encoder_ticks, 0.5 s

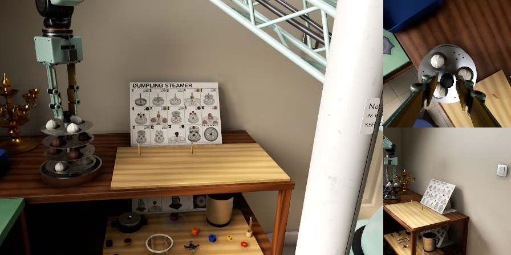R joints -40 56 57 0 67 168, 812 647 246, 0 0 -100, 78 -62 0, 46. Torso joints 155. Camera -272 401 546, 93 -16 -32, -16 -99 3
1597,2688,2693,2049,2812,3962,46,155

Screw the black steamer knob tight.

1597,2688,2692,2048,2813,3641,46,155
